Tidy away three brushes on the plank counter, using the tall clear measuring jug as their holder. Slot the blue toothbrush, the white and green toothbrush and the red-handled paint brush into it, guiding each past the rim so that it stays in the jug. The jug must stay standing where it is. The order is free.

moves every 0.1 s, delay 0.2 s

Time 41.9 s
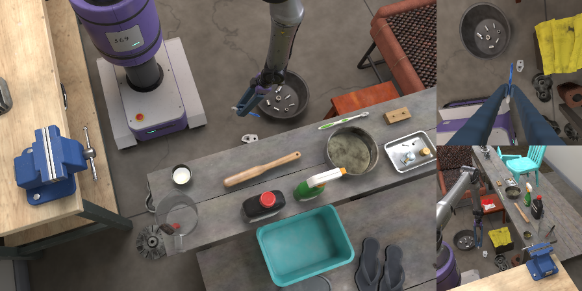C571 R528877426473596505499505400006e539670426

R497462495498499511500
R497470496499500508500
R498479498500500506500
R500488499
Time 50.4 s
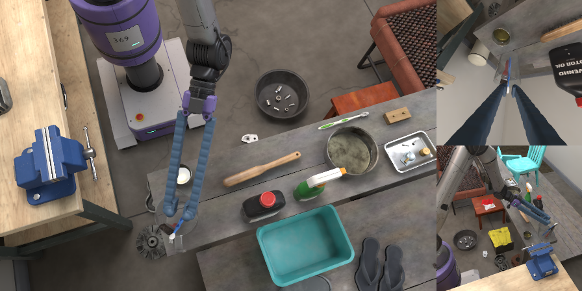C571 R477727283480552417597498476019e467576406

R541487531505507494500
R542490531506507494500
R542493532506507494500
R542496532506507495503
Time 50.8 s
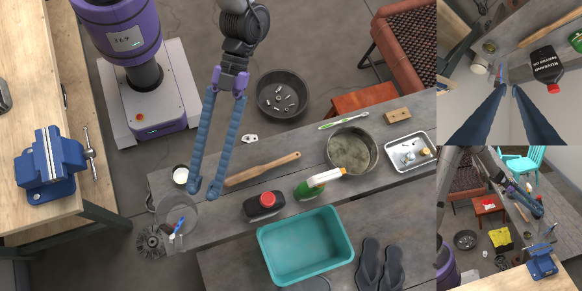C571 R494719296476560423593493465022e470570419

R542498531506507495503
R542499531506506494500
R542500531505506494500
R542501530505507494500
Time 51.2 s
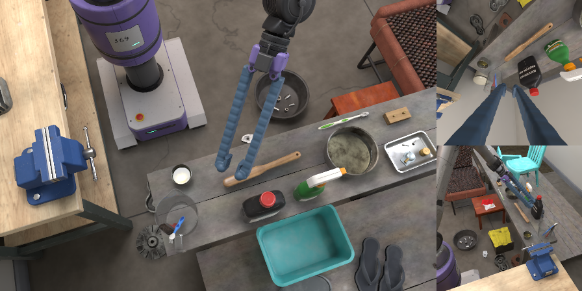C571 R513717310473568432588489454025e477571426

R542504530506507494500
R542504530506507494500
R542505530505507494500
R543506530505506494500
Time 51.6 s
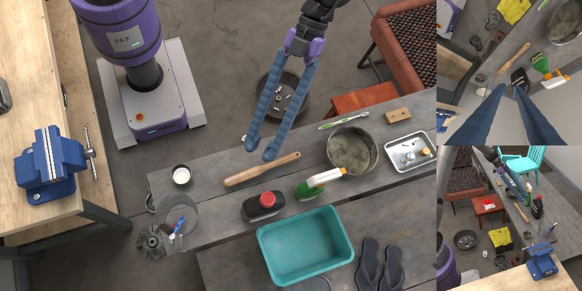C571 R531719323472575440582486444025e485575430

R542507529506506494500
R543508529506507494500
R543510528506507494500
R543511528506507494500
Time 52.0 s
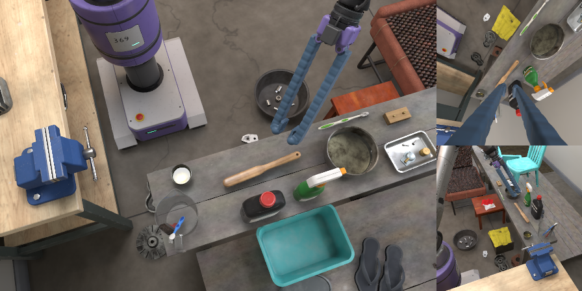C571 R550722336472582450574485435025e495582431

R542511527506507494500
R543513526506507494500
R543515526506507494500
R543516525506508494500
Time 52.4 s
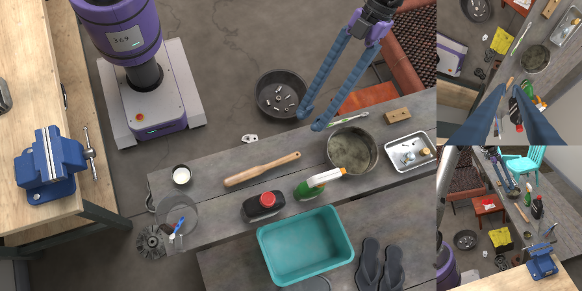C571 R569727348474588460565486425025e506593431

R543518523506508494500
R543521522506508493500
R542523521507508493500
R541525518507508493500
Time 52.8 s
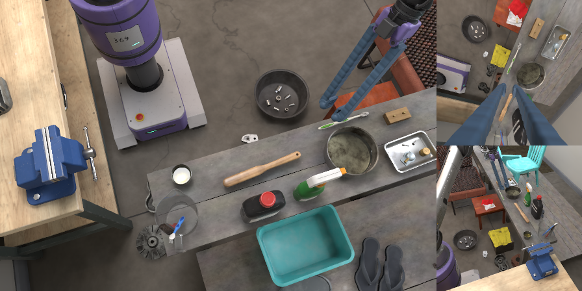C571 R589734359476593471554488417025e517608429

R540530514507509493500
R538532511508509493500
R533535506507508493500
R526536502506507494500
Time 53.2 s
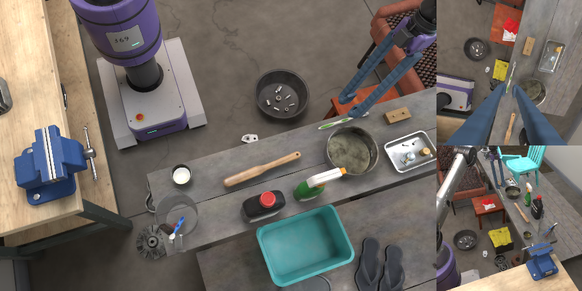C571 R607746367481597484542493409025e527629425

R517529499505505495500
R510523497504504496500
R504513498
R502507500
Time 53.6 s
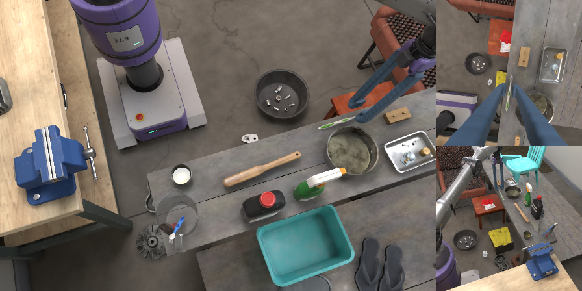C571 R618761369487599495532499405025e533652419

R501501500500500499500
hold
hold
hold
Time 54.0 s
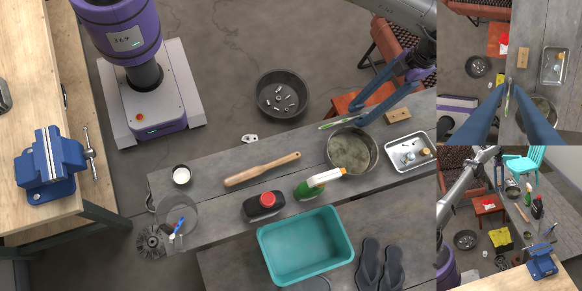C571 R619765369489599497530500405025e533654417

R499499500
R498500501
R497502502
R498503502
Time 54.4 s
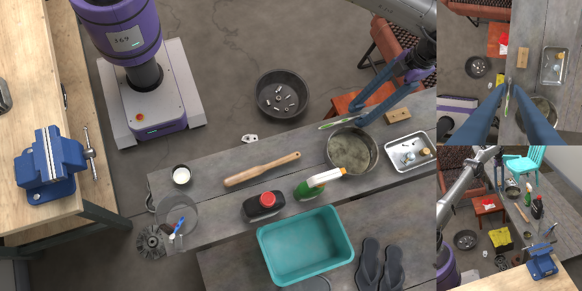C571 R619766369489599497530500405025e532653417

R499503501
R500504500
R500504500
R500504500
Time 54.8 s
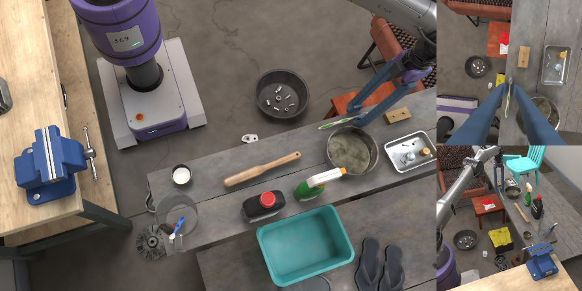C571 R619768369489599497530500405025e532651417

R499503500
R500504501
R500498501
hold
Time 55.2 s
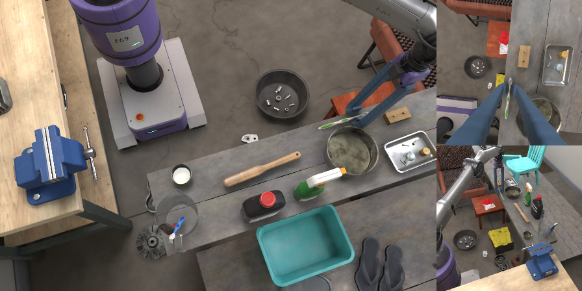C571 R619769369490599497530500405025e532652417

hold
hold
hold
hold
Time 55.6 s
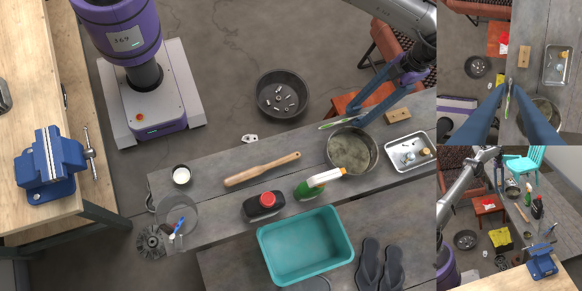C571 R619769369489599497530500405025e532652417

R499498500500500500482
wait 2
R500499501
hold
R500499501500500500497
